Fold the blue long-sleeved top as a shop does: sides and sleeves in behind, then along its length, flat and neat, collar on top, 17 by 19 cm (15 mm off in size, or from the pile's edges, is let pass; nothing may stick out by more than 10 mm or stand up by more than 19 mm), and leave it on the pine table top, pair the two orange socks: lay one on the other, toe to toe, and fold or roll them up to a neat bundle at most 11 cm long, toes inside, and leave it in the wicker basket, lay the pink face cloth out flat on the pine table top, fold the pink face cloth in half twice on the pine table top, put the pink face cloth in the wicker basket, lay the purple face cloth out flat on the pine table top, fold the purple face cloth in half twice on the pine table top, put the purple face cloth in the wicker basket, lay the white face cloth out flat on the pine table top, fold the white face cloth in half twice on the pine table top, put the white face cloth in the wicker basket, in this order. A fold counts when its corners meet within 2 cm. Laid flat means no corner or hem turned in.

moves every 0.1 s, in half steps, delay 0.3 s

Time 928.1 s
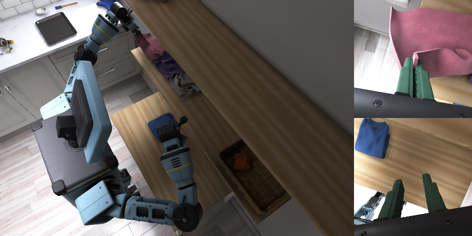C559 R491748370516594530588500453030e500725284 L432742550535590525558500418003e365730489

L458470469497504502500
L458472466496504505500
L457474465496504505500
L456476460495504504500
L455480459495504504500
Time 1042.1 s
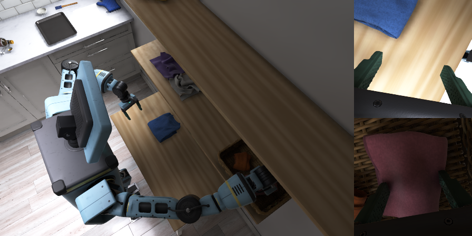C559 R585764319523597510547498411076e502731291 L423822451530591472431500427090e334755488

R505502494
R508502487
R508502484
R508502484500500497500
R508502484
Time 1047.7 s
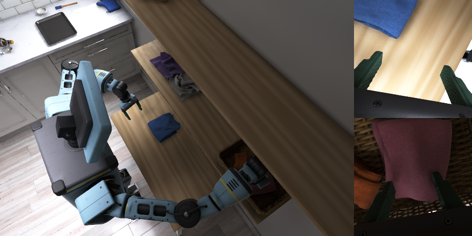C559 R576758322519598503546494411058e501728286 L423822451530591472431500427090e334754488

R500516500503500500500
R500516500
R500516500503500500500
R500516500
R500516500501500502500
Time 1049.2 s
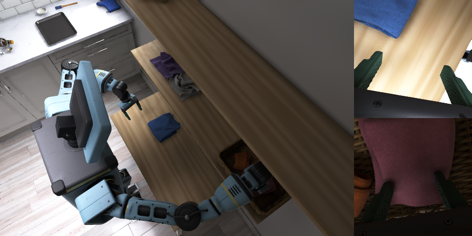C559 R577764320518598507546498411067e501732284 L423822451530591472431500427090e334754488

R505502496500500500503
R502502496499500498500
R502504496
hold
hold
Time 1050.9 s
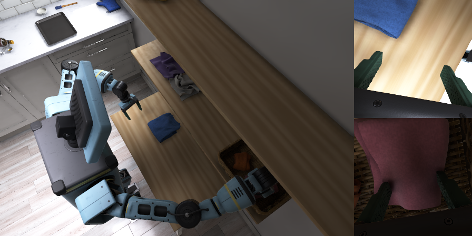C559 R581765316517598508547499412070e501732286 L423822451530591472431500427090e334754488

R513502483499500498497
R507494492493502498497
R500484503489502495496
R494478509486502495500
R494476509486504495497
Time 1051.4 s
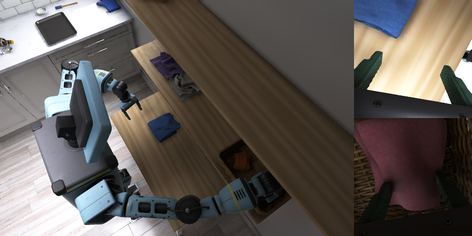C559 R584764312518598508546498411068e502730290 L423822451530591472431500427090e334754488

R495476511486504495500
R493480510486502495500
R492490513487500499500
R491504514487502502496
R489510518487502502500
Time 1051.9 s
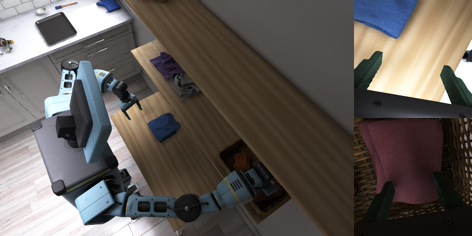C559 R583758314523597495544485411060e501728291 L423822451530591472431500427090e334754488

R489510518490500503500
R489508518490500503500
R490508517490502503500e500494517
R494506512e499494513
R498502504498500501497e501498504
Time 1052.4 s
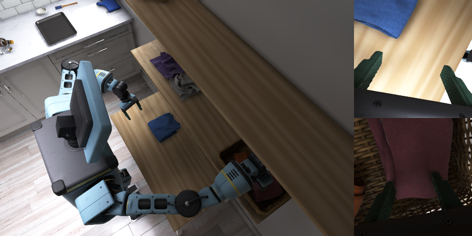C559 R580759319521596483543476413056e502727295 L423822451530591472431500427090e334754488

R499500498
hold
hold
hold
hold
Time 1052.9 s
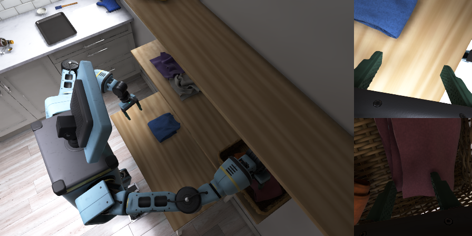C559 R578761321520596479543473414053e502727297 L423822451530591472431500427090e334755488

hold
R503506508496506501500
R505512514493512500497
R504514519491514501500
R503512515491514501500
R501512509
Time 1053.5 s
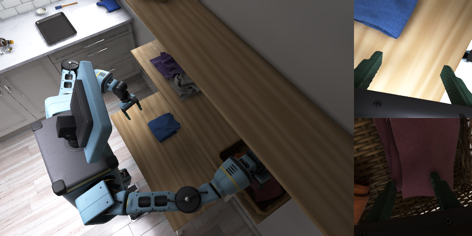C559 R579761321519596478541472413053e502727299 L423822450530591472431500427090e334755488

R501514502
R500516497
R500516500
R500516500
hold
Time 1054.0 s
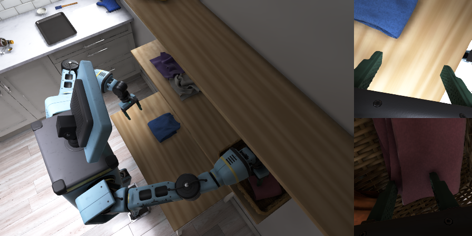C559 R579764324517594471534467412050e501728309 L423822451530591472431500427090e334755488

hold
hold
R502510499
R500506497
R496504495498496501500
R491506491498492501500
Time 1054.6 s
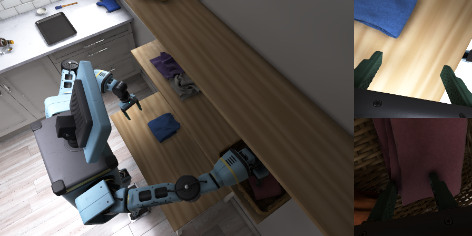C559 R579764324517595472533468411049e502728308 L422822451530591472431500427090e334755488

R487506489500490503500
R487506489498490504500
R487506489497490502500
R489506491500492503500
R491504494510494507500
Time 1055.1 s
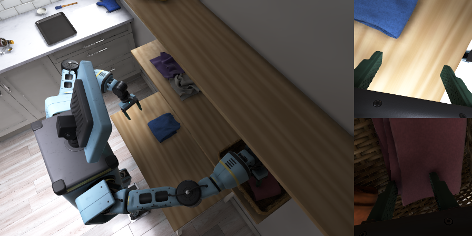C559 R578764323517595473538468413050e502729302 L423822451530591472431500427090e334755488

R495500496521498512500
R499498498525500514500
R498496501524498512509
R496498505514498509500
R498500507505500504518
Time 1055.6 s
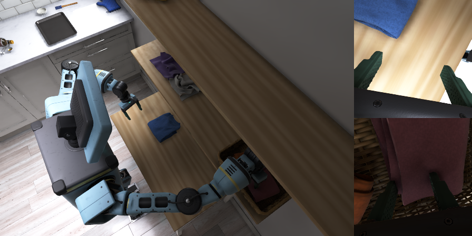C559 R575764322515596478544474414050e502729296 L423822451530591472431500427090e334755488

R495502511
R496502508499500498500
R498506504493500498500
R500508500488500494500
R500508500484500492500
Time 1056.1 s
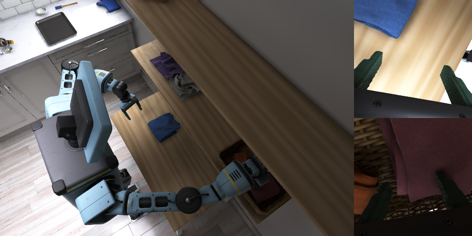C559 R575763323508599493546490412068e502729297 L423822451530591472431500427090e334755488

R502506499484500492500
R500508500485500493500
R500508500487500492500
R502504499491500494500
R502506499
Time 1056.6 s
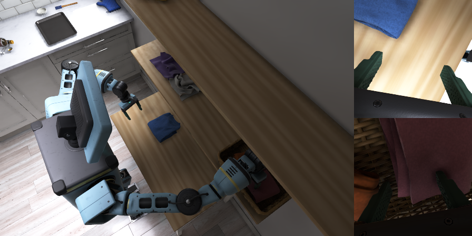C559 R574765324513598483545479413068e502730296 L423822451530591472431500427090e334755488

hold
hold
R503496498503500500497
R503486498504500499494
R503476498506500498500e495482496
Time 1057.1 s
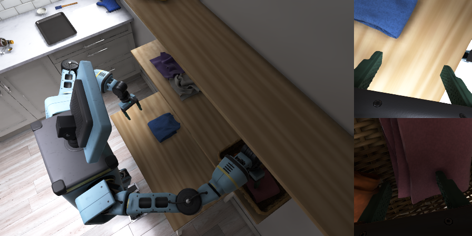C559 R574765324517595476544470415068e502730296 L423822451530591472431500427090e334755488

R504476499506500498494
R510484503504500495500
R515498507499500496494
R518502507498502494500
R518504507498502494500
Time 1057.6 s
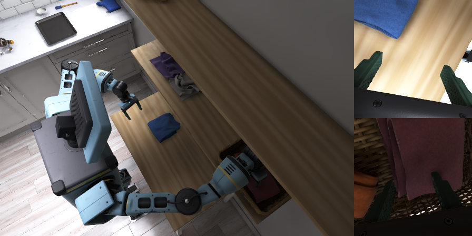C559 R575761323518596480544474414056e501727296 L423822451530591472431500427090e334754488

R510508503
R503514500
R500516500
R500516500
R500510500
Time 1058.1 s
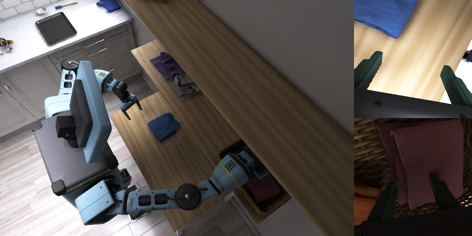C559 R579762325522595479542471414050e502727300 L423822451530591472431500427090e334754488

hold
hold
R500500500500500500496
R501502502499500498492
R500502503
R498502501500500500495
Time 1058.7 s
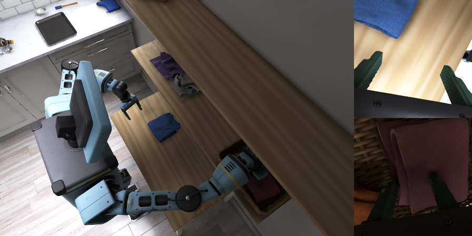C559 R579764325522595479542471414050e502729299 L423822451530591472431500427090e334754488

R498502501500500500500
R500502503497500500496
hold
R500502503500500500493
R500502500499500498500
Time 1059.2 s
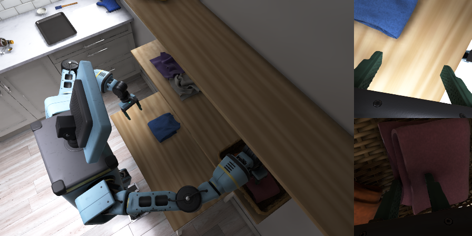C559 R579764325523595478542470414037e502729298 L423822451530591472431500427090e334754488

R502502496496500498494
hold
R503504498497500500492
R503504498496500498500
R503504498496500498495
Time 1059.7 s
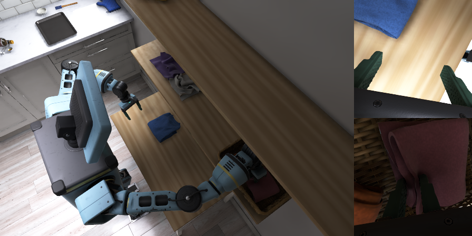C559 R579765325524594476541468415021e502729299 L423822451530591472431500427090e334754488

R504504495
R504506495497500500495
R504506495496502498495
R504508495
hold
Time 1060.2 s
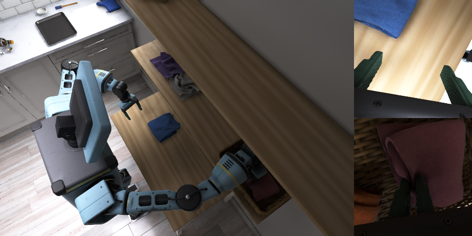C559 R579765325525593474541465416010e502729299 L423822451530591472431500427090e334754488

hold
hold
R504496495503500500500
R502484493507498500500
R502478493510498500500
R504474495513498501500
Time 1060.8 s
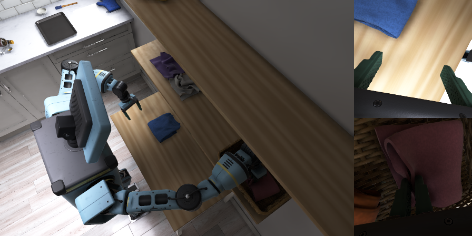C559 R580765325526592472540463416008e502729300 L423822451530591472431500427090e334754488

R503474498510498500500
R502472496510500500500
R504474495509500499500
R505474494508498497500
R504474492506498498500
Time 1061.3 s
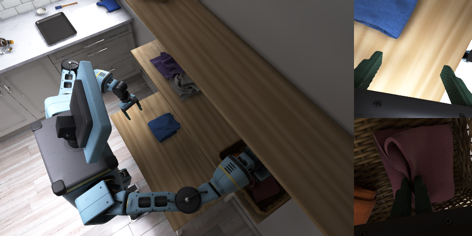C559 R580760323526594480541470414007e502727297 L423822451530591472431500427090e334754488

R506474491506500498500
R505476494506500495500
R504476492506500495500
R506474488506500498500
R507476490506498498500
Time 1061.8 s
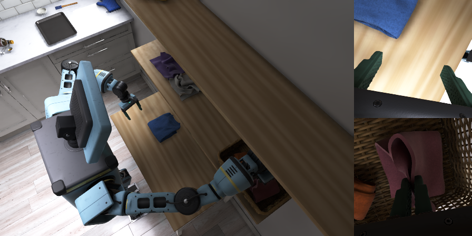C559 R582751321528595487541476412007e501724296 L423822451530591472431500427090e334754488

R505486496
hold
hold
hold
hold
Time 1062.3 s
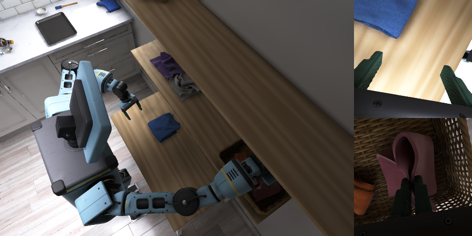C559 R583745319530595493542480411007e500721296 L423822451530591472431500427090e334754488

hold
R495508506497502500500
R492516513494502499500
R491522514493502500500
R491522511493502500500e501504494
R491520511493502500500
R492518513493502500500
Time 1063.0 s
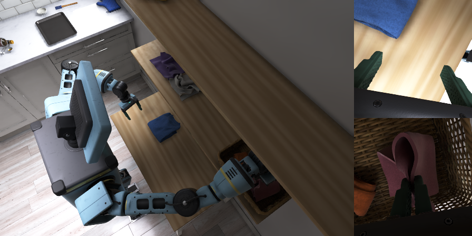C559 R582747321531595490541477412007e500722295 L423822451530591472431500427090e334754488

R494522512493502500500
R495522511493500500500
R494522509491500501500
R493524510491502501500
R494524509491502501500
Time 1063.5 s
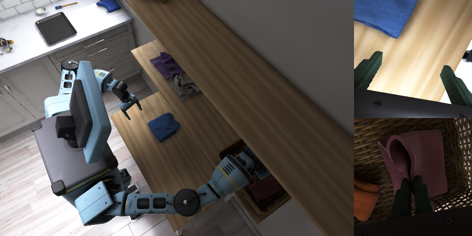C559 R580753324531594483539471413007e501724295 L423822451530591472431500427090e334754488

R495524506491500501500
R496524505494500502500
R498524504496502501500
R498514501
hold
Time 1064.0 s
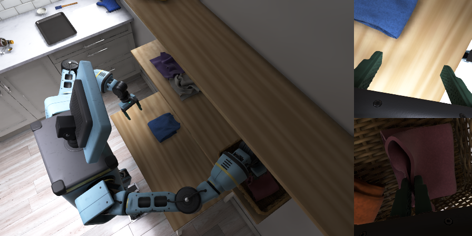C559 R578759326529592475539464415007e501727297 L423822451530591472431500427090e334754488

hold
hold
R500504500500500500505
R501504502500500500511
hold
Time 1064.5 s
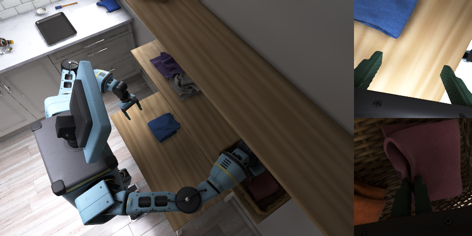C559 R578762327529592473539463415007e502728297 L423822451530591472431500427090e334754488

R500500503500500500508
R496494505
R495488506500500500508
R496480508
R498478507500500500509
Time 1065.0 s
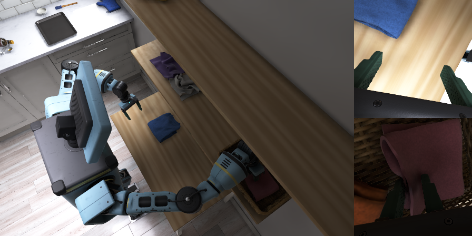C559 R578763327529592473539463415026e502729297 L423822451530591472431500427090e334754488

R497478502504498502500
R499480498508498504509
R501480492509498506500
R503480488509498506509
R504480482509500506500
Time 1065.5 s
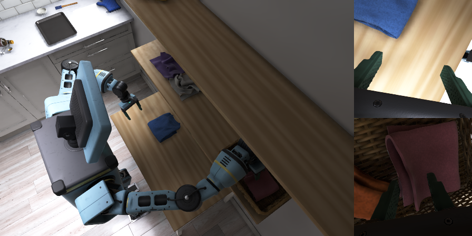C559 R577757329528593475540465415050e501726299 L423822451530591472431500427090e334754488

R505480479511500505509
R507480475511498505500
R507482472509498506500
R504490482
hold
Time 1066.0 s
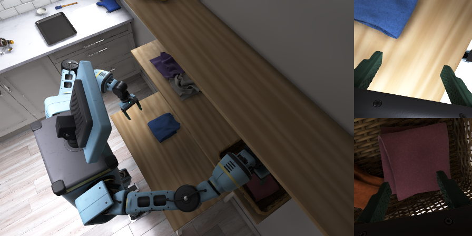C559 R578752324523596485542476413070e501724298 L423822451530591472431500427090e334754488

hold
R495502506501500502487
R488508511504500505473
R485512513504500505500
R485512513502500506483
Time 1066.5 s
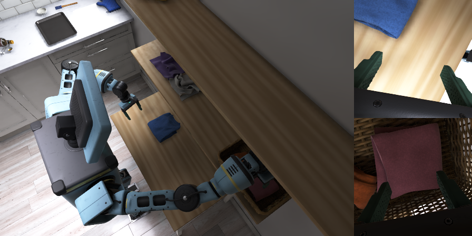C559 R579750321521597488543480412069e500722299 L423822451530591472431500427090e334754488

R487510512502500506500
R485510513505498506487
R485510513505498506500
R485510513502500506490
R485510513502500506500
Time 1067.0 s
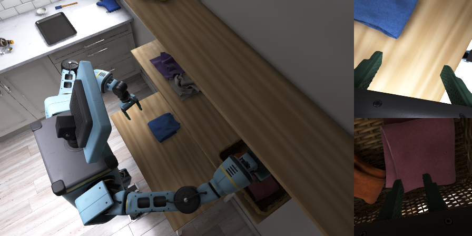C559 R575753325516598491545484412024e501724298 L423822451530591472431500427090e334754488

R487510512504500505500e500500493
R490506507502500503500e500498493
hold
hold
hold
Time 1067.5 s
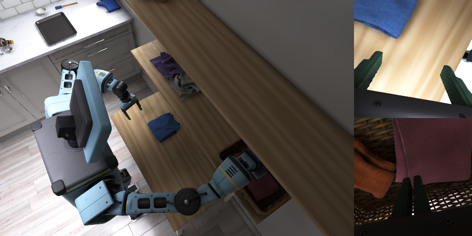C559 R571755329511599494546489412005e501725296 L423822451530591472431500427090e334754488

R512504486508502497519
R522508472517506493539
R523510464520508490500
R522512466519508491500
R515520479512504496500
R508530494
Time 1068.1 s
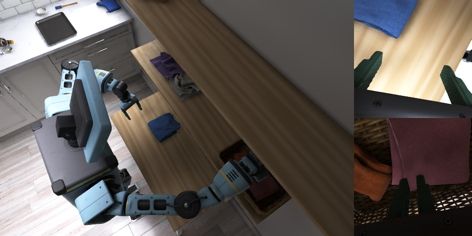C559 R573756326513599499544494410020e501726292 L423822451530591472431500427090e334754488

R503534500
R502530499
R504520495500496500500
R507508492500490500500
R510506490500488500500
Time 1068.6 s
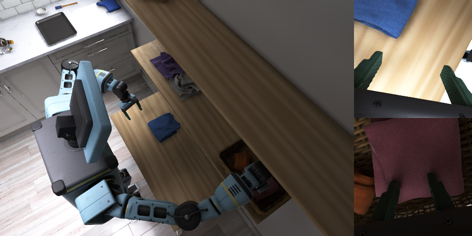C559 R576763321517598508541500409044e501731284 L423822451530591472431500427090e334754488

R512506489500488500500
R510504490500490500500
R510504490499490498500
R510504490497488500500
R510502490497490500497
